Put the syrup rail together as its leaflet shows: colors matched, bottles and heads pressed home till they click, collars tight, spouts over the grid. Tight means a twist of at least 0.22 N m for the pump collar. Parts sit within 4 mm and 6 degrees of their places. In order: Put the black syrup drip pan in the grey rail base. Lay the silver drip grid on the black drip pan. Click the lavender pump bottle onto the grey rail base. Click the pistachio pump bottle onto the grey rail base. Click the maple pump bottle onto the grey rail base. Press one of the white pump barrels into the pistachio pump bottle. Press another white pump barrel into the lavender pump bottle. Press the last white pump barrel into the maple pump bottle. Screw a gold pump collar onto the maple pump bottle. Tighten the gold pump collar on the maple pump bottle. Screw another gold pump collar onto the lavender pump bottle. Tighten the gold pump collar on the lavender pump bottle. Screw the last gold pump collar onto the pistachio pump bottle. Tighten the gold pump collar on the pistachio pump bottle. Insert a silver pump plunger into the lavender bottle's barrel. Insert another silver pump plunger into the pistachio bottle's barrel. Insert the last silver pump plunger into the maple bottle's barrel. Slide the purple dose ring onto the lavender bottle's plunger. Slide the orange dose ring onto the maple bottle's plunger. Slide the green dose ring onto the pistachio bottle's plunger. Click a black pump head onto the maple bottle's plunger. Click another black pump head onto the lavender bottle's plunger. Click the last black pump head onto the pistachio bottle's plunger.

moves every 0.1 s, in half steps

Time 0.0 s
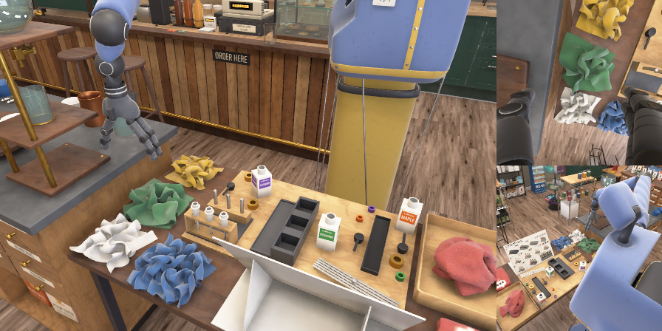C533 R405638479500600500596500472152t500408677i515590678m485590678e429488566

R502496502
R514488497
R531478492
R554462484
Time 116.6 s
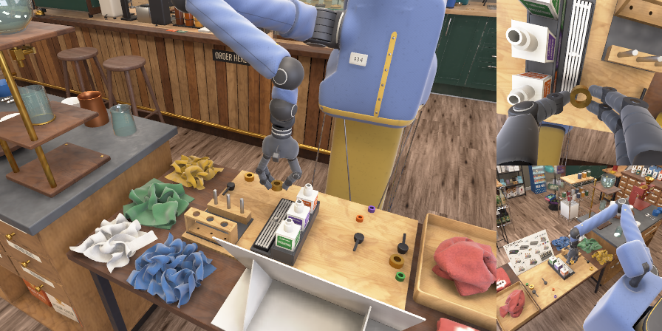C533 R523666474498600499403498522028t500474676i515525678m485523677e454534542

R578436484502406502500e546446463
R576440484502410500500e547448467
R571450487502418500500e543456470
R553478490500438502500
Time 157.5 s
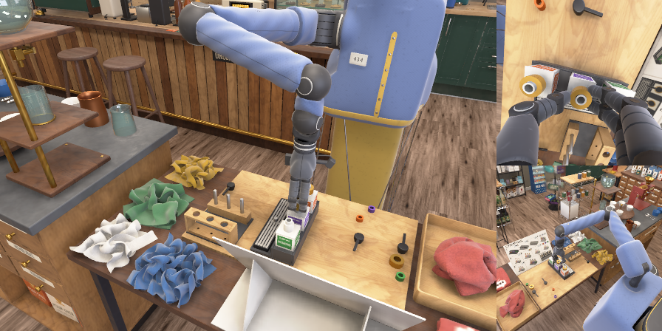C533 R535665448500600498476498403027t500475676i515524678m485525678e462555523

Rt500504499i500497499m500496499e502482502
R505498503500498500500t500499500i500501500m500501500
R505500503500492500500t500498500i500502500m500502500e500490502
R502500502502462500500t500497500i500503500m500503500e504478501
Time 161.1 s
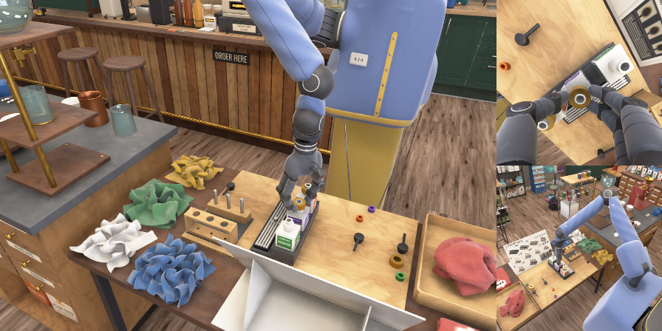C533 R535665447499600499407499463031t500470677i515525678m485523679e487510519

R502498500500590500500t500507498i500497499m500496498
R502498500498602500500t500512497i500494498m500493497
R502498500498604500500t500513496i500492497m500491496e475536498
R502498500500602500500m500491497
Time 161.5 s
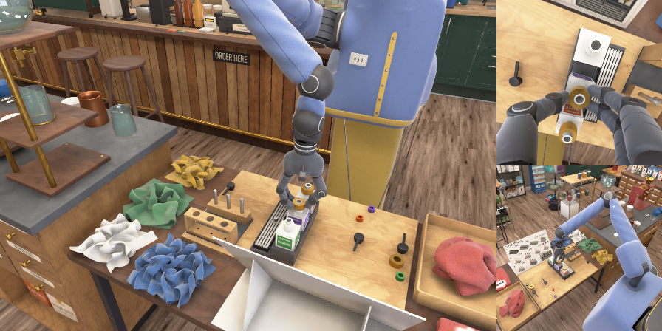C533 R535665447499600500405499531028t500472676i515523678m485522678e481518520

R500498500500604500500m500491497
R498498500500606502500m500490497e476536500
R498498502500604502500
R498498502500604500500e480532502
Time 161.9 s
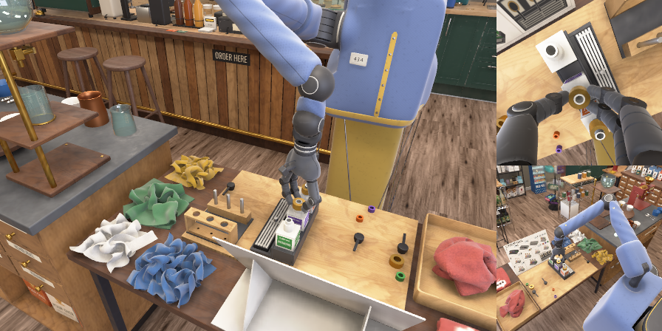C533 R535665447499600501452499588027t500472676i515522677m485522678e476525520

R498498502500602500500
R498498502500604502500
R499498504500604502500e480536502
R499498504500602500500
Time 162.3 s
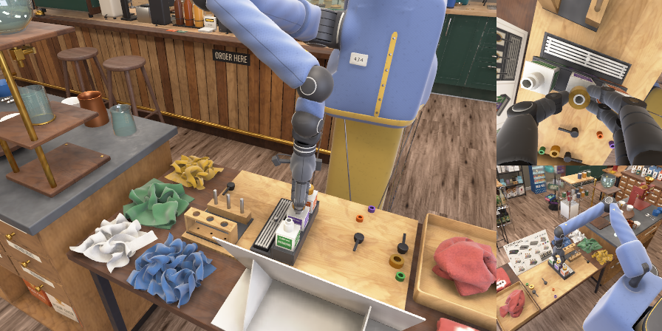C533 R535665447500600501525499597027t500472676i515522677m485522678e472531521

R499498506500600500500e481532506
R499498506500600500500
R499498506500600502500
R499498508502600500500e486530503
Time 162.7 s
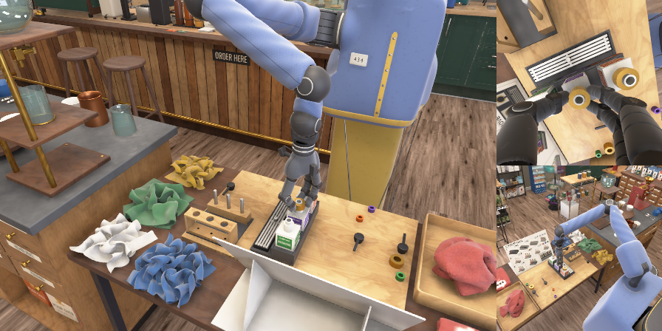C533 R535665447501600501583499556027t500473676i515522677m485522678e468538522

R501498508502598500500e488526502
R501498508500598500500e487528504
R501498508500600502500e486532503
R504498509500600502500e486532503
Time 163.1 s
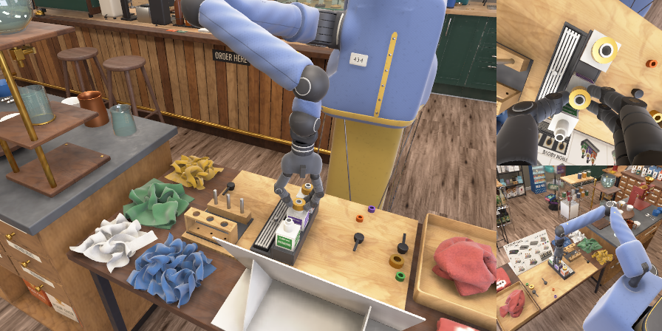C533 R535665447502600500599498487027t500473676i515523677m485523678e465543523

R503498508502598500500e492528499
R505498507502598500500e490526502
R505498507500598500500e494526499
R507498507500598500500e494526499
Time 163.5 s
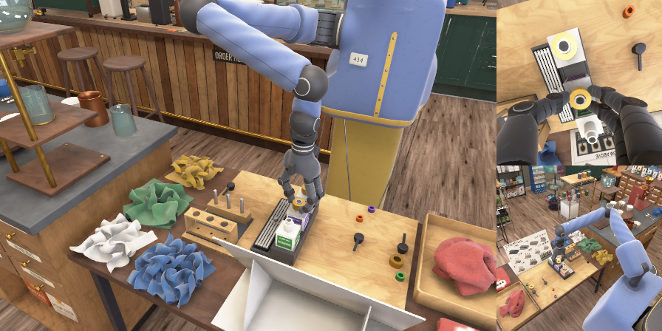C533 R535665448502600499566498425027t500474676i515524677m485524678e463548524

R507498507500598500500e494526499
R507498505500598500500e494526499
R507498503502598500500
R507498503502588500500
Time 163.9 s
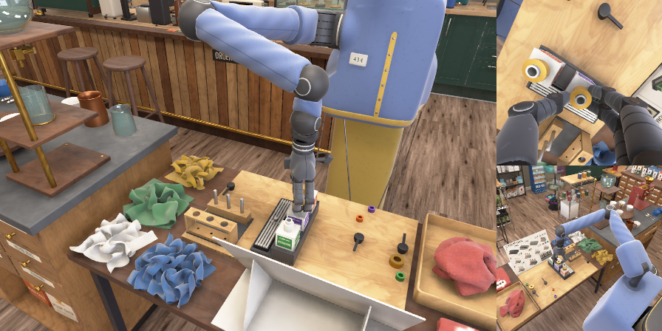C533 R535666448501600498500498400027t500474676i515524677m485524678e462552523

R507498503500554500500
R507498503500520500500
Re504496497
hold
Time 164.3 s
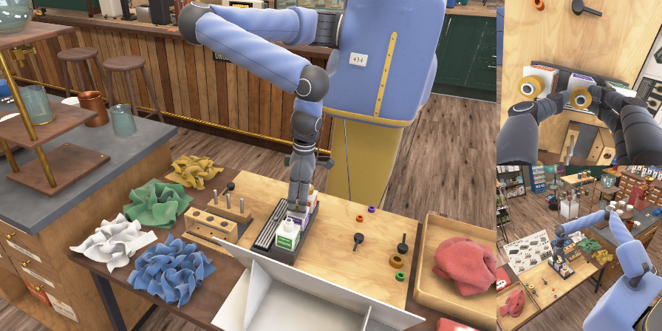C533 R535666448501600498474498403027t500474676i515524677m485524678e462554523

hold
R505498503500496500500t500507498i500494499m500491498e502494500
R505498503500494500500t500502500i500498500m500497500e504486499
Rt500499500i500501500m500501500
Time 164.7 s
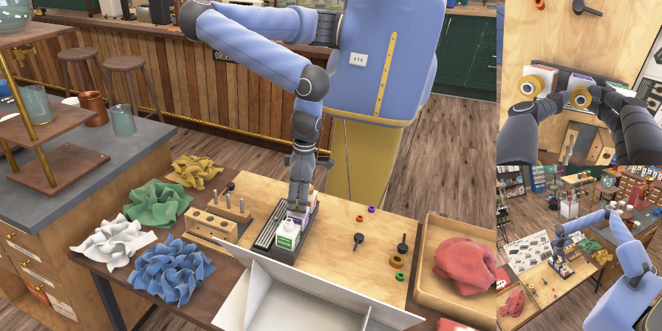C533 R535666448500600498476498403028t500474676i515524678m485524679e462551523

R507498503502490500500t500498500i500502500m500502500e506490497
R505498503502462500500t500497500i500503500m500503500e508476499
R505498503500428500500t500496500i500503500m500503500
R502498502500410500500t500498499m500502499e506478501
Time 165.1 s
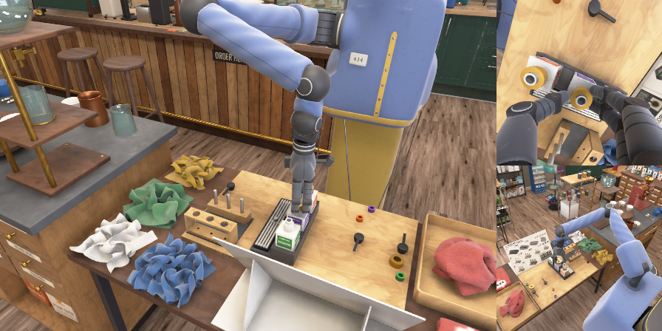C533 R535666448501600499503499400035t500471676i515528678m485528679e463547523

R500498502500404500500m500501499
R500496500500402500500e506478501
R500498502500404500500t500499501m500502500
R500496500500402500500e510478498
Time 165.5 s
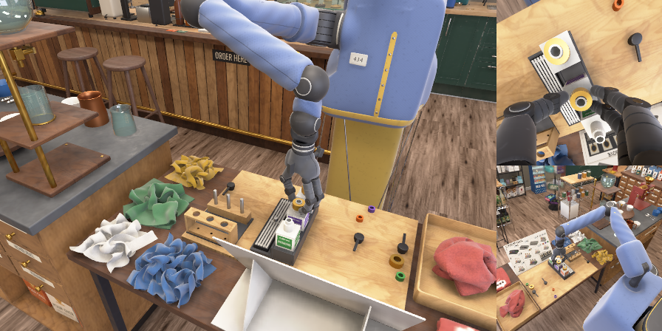C533 R535666448502600499567498426037t500470676i515529678m485530678e465542523

R500496502500402500500
R502496502500402500500i500501500
R500498500500406502500
R500498500500406502500m500499500
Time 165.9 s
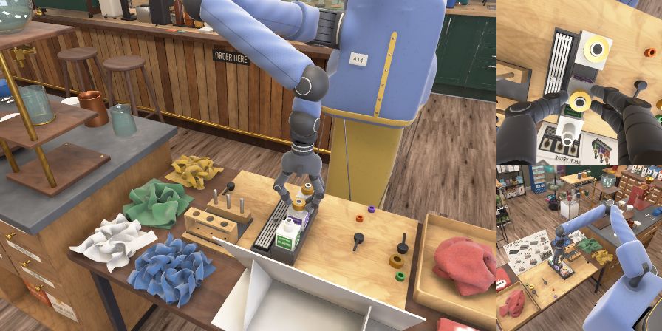C533 R535666448502600500599499487039t500469677i515530678m485531678e467538523

R502496500500408500500
R502496500500406500500
R502496500500402500500
R502498500500402500500e517476493
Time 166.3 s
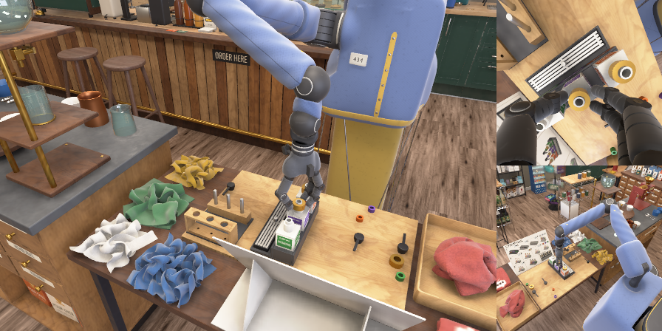C533 R534666448501600501584498554038t500469677i515530678m485530678e470534522

R502498500500400500500
R504496497500398500500
R504496499500398500500e521470494
R502498500500398500500
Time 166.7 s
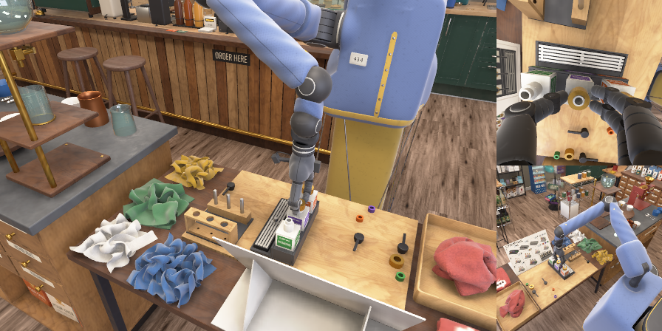C533 R534666448500600502526498597039t500469677i515530678m485530678e474527520

R504496499500398500500
R504498499500398500500e521474494
R504496499500398500500
R504496501500396500500
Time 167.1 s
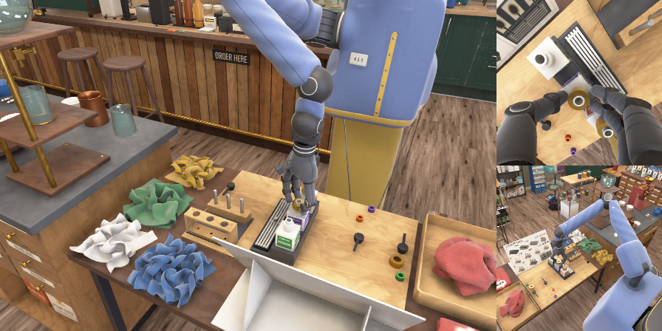C533 R535666447499600502454498589039t500469677i515530678m485530678e479521519

R504496501500396500500e524472496
R504496501498396500500
R504496501498398500500e524472498
R502498502500400500500t500501500i500499500m500499500
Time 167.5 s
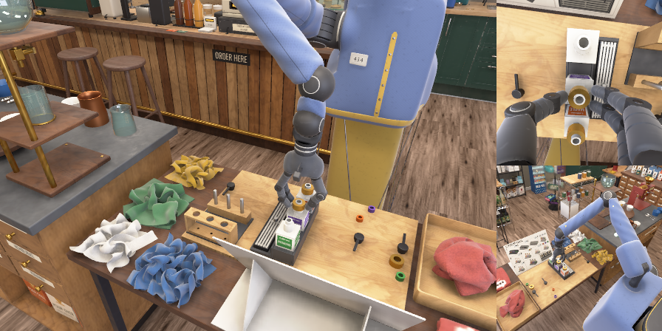C533 R535666447498600500405499532039t500469677i515530678m485530678e485514519

R502498502500398500500t500505500i500495500m500494500
R504496501500398500500t500505500e528472497
R502496502500416500500t500501500i500495500m500494500
R502496502500454500500t500499500i500495500m500494500
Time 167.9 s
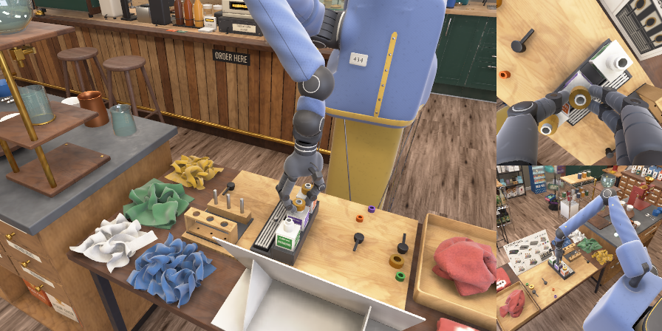C533 R535666447499600499407499464031t500472677i515525678m485525678e490507519

R502498502500506500500i500495500m500500499e484520499
R502498502500558500500t500503499i500499499m500498499e467538500
R502500500500590500500t500508498i500497498m500495498
R502498500500602500500t500512497i500494498m500491498
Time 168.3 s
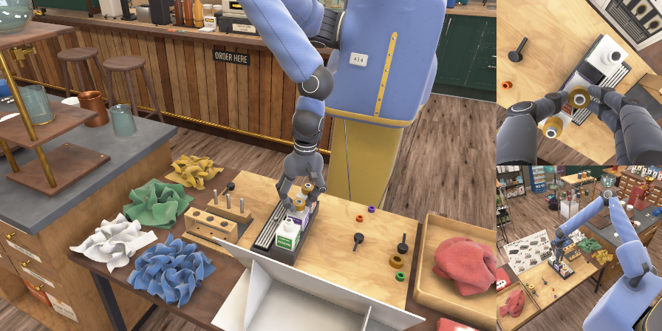C533 R535666447499600499400499493030t500471677i515523678m485523678e485512519

R502498500500604500500t500513496i500492498m500490497e473536499
R500498500500604500500
R500498500500604502500
R500498500500606502500e476536500
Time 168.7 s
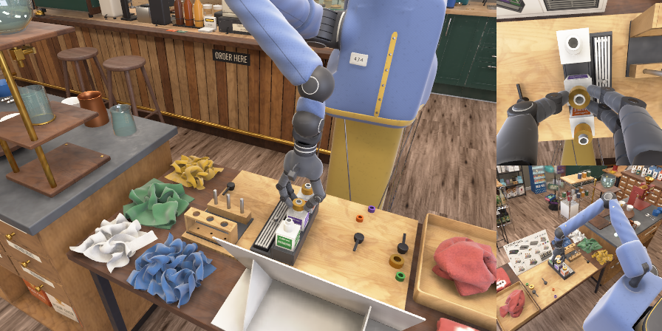C533 R535666447499600501422499563028t500472677i515522678m485522678e480519519

R498498502500604500500
R498498502498602500500
R498498502500602502500e478534502
R498498502500604502500
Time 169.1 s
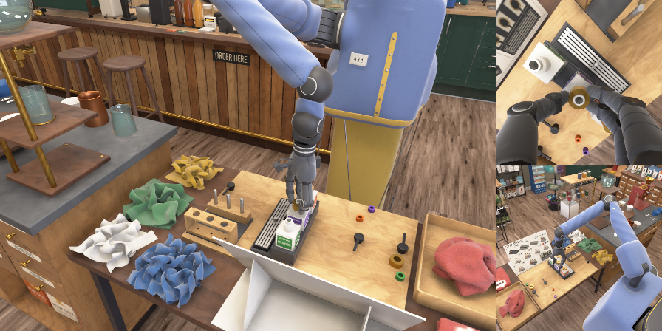C533 R535666447500600501488499599027t500472677i515522678m485522678e475526520

R499498504500602500500e480532504
R499498504500602500500
R499498506500602500500
R499498506500600502500e480532504
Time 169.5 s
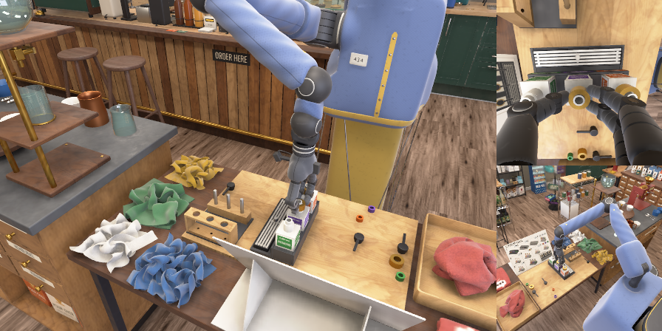C533 R535666447501600501558498581027t500472677i515522677m485522678e470533521

R499498506500600502500
R501498506500598500500e484532503
R501498508500598500500
R501498508500600500500e485530505
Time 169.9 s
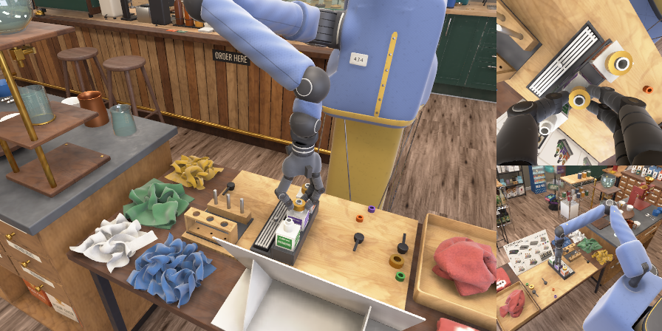C533 R535666447502600500597498523027t500473677i515522678m485523678e467539522

R501498508500600500500e488528502
R503498508502598500500e488528502
R503498508502598500500e488530502
R505498507500598500500e490528502
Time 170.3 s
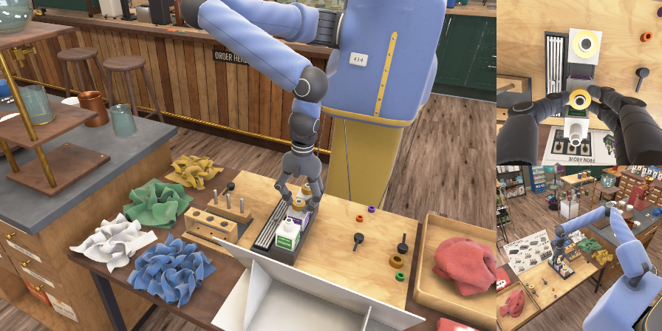C533 R535666447502600500588498453027t500474676i515523678m485524678e464544523

R505498507500598502500e492528499
R505498507502598502500e493528497
R507500505502600500500i500491497m500488496e495526497
R507500505500598500500
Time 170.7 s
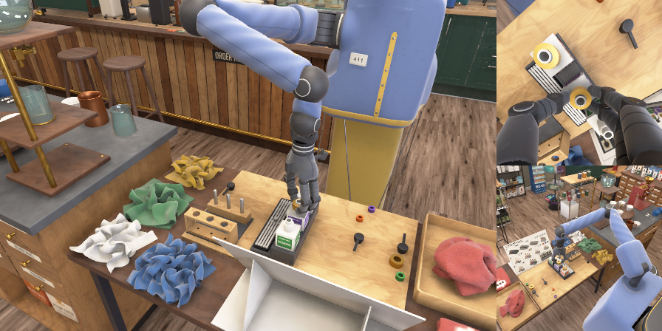C533 R535666448501600499534498406027t500474676i515523678m485524678e463549523

R507498503500596500500
R507498503500588500500e497522496
R507498503500556500500
hold
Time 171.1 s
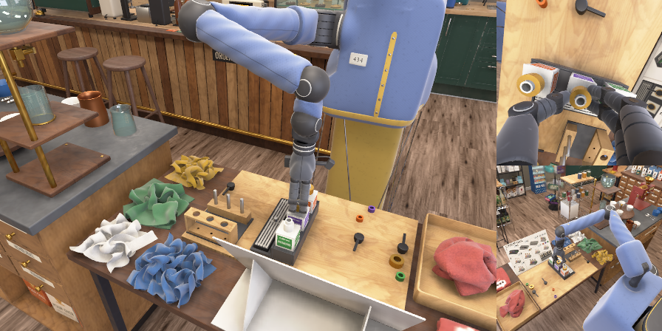C533 R535666448500600498477498403027t500474676i515523678m485524678e462552523

hold
R505498503t500509497i500492498
R505498503502496500500t500505499i500496499m500494499e504494497
Rt500499500i500501500m500501500e508484497
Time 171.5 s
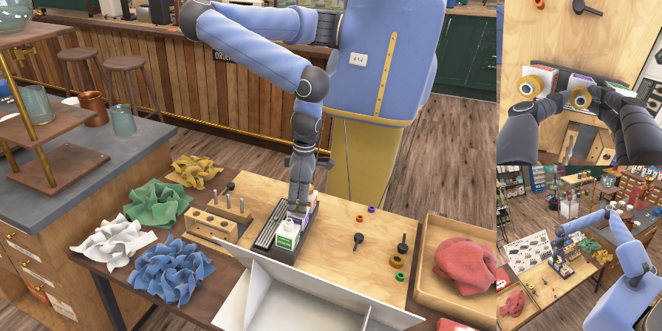C533 R535666448500600498476498403028t500474677i515524678m485524678e462552523

R505498503500496500500t500498500i500502500m500502500
R505498503500490500500t500497500i500503500m500503500e504488499
R505498503500462500500t500496500i500503500m500503500e508476499
R504498501500430500500t500497500
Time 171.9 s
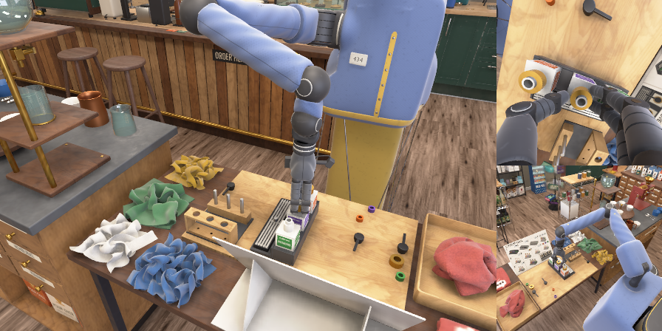C533 R535666448501600498494498400036t500470677i515528678m485528678e464547523

R502498502500412502500t500499500m500502500e506478501
R500496502500406500500
R500496502502404500500i500501500e506478501
R500496500500404500500
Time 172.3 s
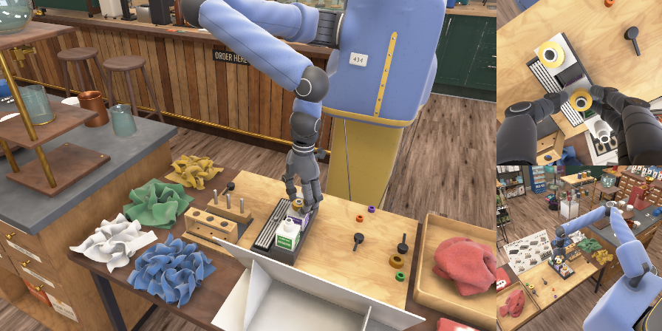C533 R535666448502600499559498419037t500469677i515528678m485530678e465542523

R500496500500404500500i500501500e510476498
R500498502500404500500t500499500i500501500
R500496500500410502500e504496497
R502498500500408500500i500501500
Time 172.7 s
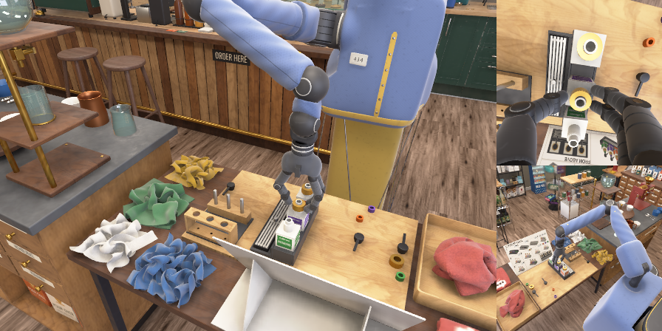C533 R535666448502600500597499474038t500469677i515529678m485530678e467538523

R502498500500404500500
R500498500500400500500e515472495
R502498502500400502500
R502496500500400502500
